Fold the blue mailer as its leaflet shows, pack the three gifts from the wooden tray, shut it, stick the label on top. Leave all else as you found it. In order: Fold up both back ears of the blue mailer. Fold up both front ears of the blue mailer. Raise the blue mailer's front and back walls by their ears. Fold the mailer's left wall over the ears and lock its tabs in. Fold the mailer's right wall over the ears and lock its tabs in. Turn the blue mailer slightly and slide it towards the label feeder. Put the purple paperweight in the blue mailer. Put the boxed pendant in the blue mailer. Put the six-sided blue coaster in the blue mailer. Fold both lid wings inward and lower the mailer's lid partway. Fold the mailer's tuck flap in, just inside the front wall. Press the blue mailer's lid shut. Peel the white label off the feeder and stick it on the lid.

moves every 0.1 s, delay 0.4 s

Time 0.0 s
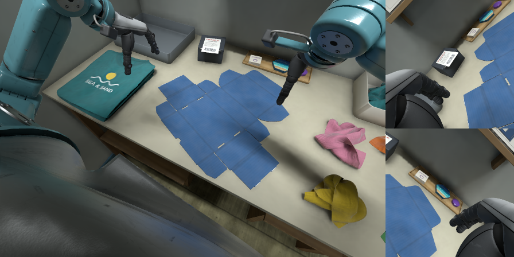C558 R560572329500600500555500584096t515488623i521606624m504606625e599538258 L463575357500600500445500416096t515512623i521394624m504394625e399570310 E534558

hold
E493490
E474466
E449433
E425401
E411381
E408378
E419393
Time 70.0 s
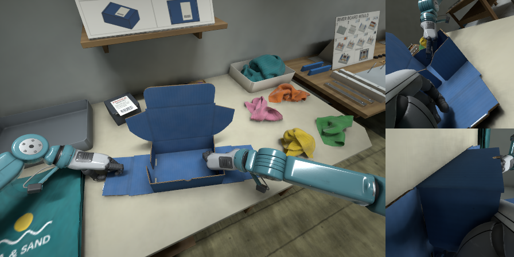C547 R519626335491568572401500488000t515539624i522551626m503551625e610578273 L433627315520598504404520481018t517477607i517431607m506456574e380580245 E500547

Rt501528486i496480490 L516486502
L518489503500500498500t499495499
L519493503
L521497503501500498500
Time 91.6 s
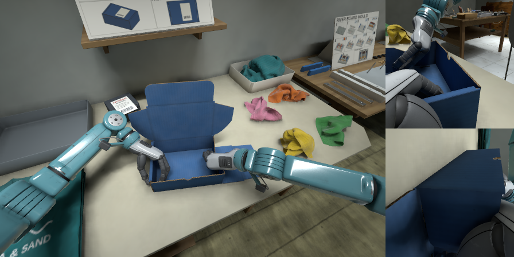C547 R519626335491569572401500487000t516538624i522550625m502549624e609578274 L469626311509577437401502487024t515473624i521434625m504434625e411589278 E500547

L500493501512499501500
L501494503515499501500
L501497503516500502500
L500498503516500502500
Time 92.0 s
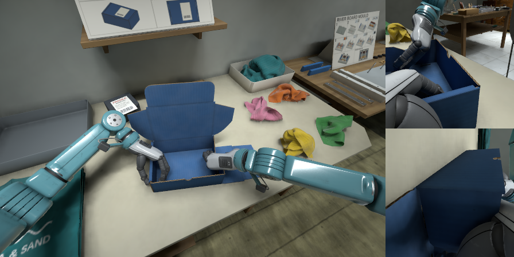C547 R519626335491569572401500487000t516538624i522550625m502549624e610578274 L469626311508580441401500487026t515473624i521433625m505433625e410589276 E500547

L499500502517500502500
L499501502517500502500
L500501503517500502500
L500501503517500502500
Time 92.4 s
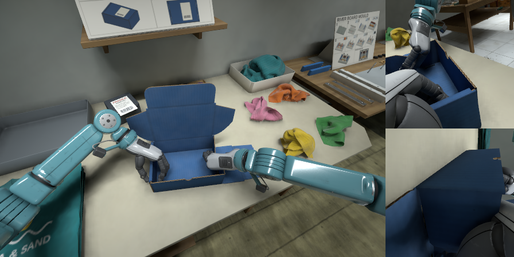C547 R519626335491569572401500487000t516538624i522550625m502549624e610578273 L469624312506591459401500486026t515474624i521433625m505433625e405589273 E500547

L500502503517500502500
L500502503516500502500
L500502503513500502500
L500502502510500501500
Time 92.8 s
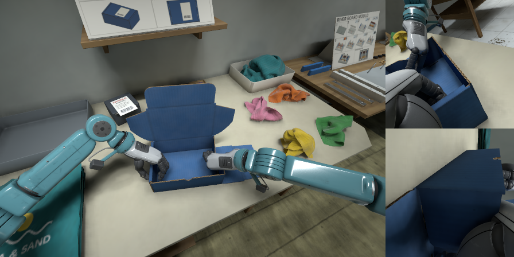C547 R519626335491569572401500487000t516538624i522550625m502549624e610578273 L468624314502598482401500486026t515474624i521433625m505433625e400589268 E500547

hold
hold
L500501501500500500500
hold
